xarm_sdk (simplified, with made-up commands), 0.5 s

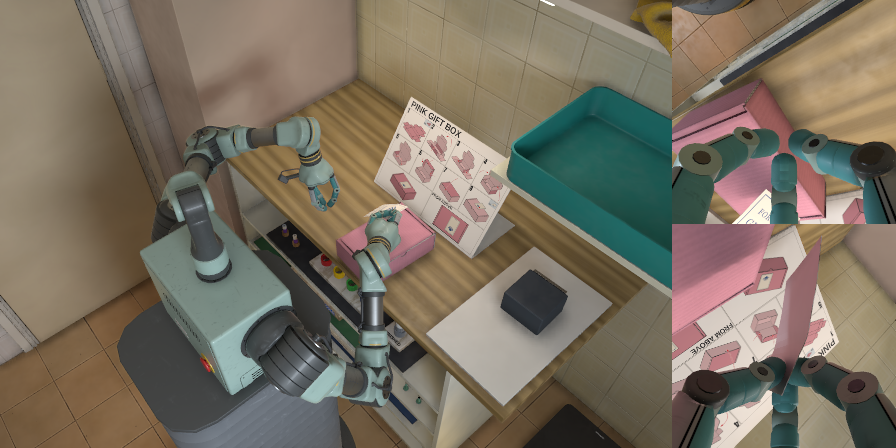R 553 78 979, 76 57 -31, 6 42 91, 0, tips 0 -7 147, 5 4 146, -6 4 146. L 462 241 962, 5 -24 -97, 4 97 -24, 8, tips 0 12 147, 11 -6 147, -10 -6 147. Base. Camera -193 -695 2191, 39 53 -76, 77 -63 -5
right.set_servo_cartesian([552.9, 77.8, 979.4, 109.0, 16.4, 132.8])
right.set_gripper_position(0)
right.move_thumb(0.0, -6.7, 146.6)
right.move_index(5.4, 4.1, 146.4)
right.move_middle(-5.7, 4.2, 146.0)
left.set_servo_cartesian([462.0, 241.3, 961.6, -166.2, 3.1, 178.5])
left.set_gripper_position(48)
left.move_thumb(0.0, 12.4, 146.6)
left.move_index(10.6, -6.2, 147.0)
left.move_middle(-9.8, -5.5, 147.1)
base.move(0.0, 0.0, 0.0)

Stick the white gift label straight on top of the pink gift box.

right.set_servo_cartesian([553.2, 91.5, 954.6, 113.5, 22.6, 128.0])
right.set_gripper_position(73)
right.move_thumb(0.0, 10.1, 136.4)
right.move_index(-14.6, -8.9, 131.4)
right.move_middle(13.2, -7.8, 132.0)
left.set_servo_cartesian([531.7, 227.3, 962.7, -175.9, 2.0, 158.1])
left.set_gripper_position(0)
left.move_thumb(0.0, 5.8, 146.6)
left.move_index(4.2, -2.4, 146.1)
left.move_middle(-2.4, -1.3, 145.4)
base.move(0.0, -0.1, 0.0)
